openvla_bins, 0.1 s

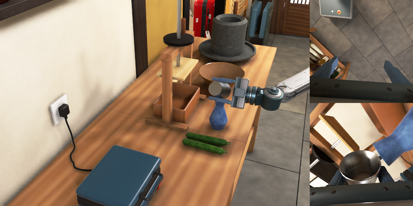R 221 -53 1199, -95 -18 24, -18 98 2, 61. L 616 242 341, 3 84 54, 35 50 -79, 110. Camera 789, -2 -84 -54

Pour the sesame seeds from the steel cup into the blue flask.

128 128 128 128 128 128 119 128 128 128 128 128 128 255
